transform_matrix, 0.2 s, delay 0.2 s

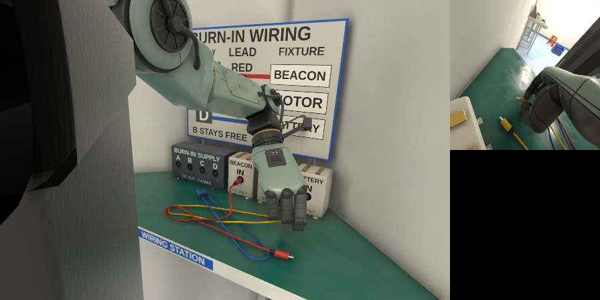R 278 -393 25, -4 -17 -98, -98 22 0, 0, tips 22 43 127, 25 67 130, 8 54 74, -14 52 66. Base. Camera -172 -136 327, 93 -24 -28, -24 -97 2
matrix: -0.213 -0.976 -0.039 0.278 -0.961 0.216 -0.170 -0.393 0.175 0.001 -0.985 0.025; gripper: 0.000; thumb: 0.022 0.043 0.127; index: 0.025 0.067 0.130; middle: 0.008 0.054 0.074; ring: -0.014 0.052 0.066
base: 0.000 0.000 0.000

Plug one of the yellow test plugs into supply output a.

matrix: -0.213 -0.976 -0.041 0.278 -0.961 0.217 -0.170 -0.394 0.175 0.003 -0.985 0.031; thumb: 0.024 0.051 0.123; index: 0.026 0.059 0.125; middle: 0.008 0.054 0.075
